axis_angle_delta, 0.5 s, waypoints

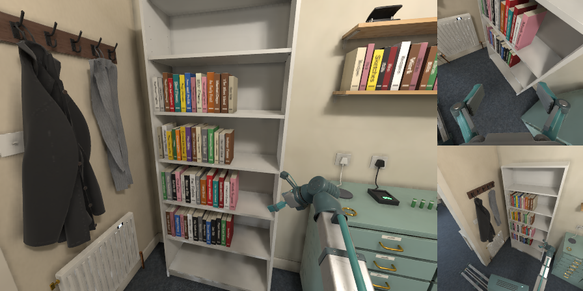R 758 107 119, 54 55 -64, 80 -58 16, 96. Base. Camera 46 192 565, 94 22 -27, 23 -97 0

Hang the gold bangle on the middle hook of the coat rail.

position: 9.0 -20.9 -1.8; rotation: 0.18 0.20 -0.96 21.0
